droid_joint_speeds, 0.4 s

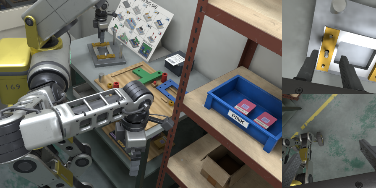R joints 25 120 -10 125 122 -87 25, 275 -375 317, 0 0 -100, 0 -100 0, 110. L joints 71 98 -95 76 99 -68 -14, 264 649 77, 0 0 -100, 18 -98 0, 40. Torso joints 391. Base. Camera 153 -895 985, 19 74 -65, 98 -16 10

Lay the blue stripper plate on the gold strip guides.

[0.00, 0.00, 0.00, 0.00, 0.00, 0.00, 0.00, 0.00, 0.28, 0.02, 0.00, 0.58, -0.29, -0.19, 1.21, 0.63, 0.001, 0.000, 0.000, 0.000]
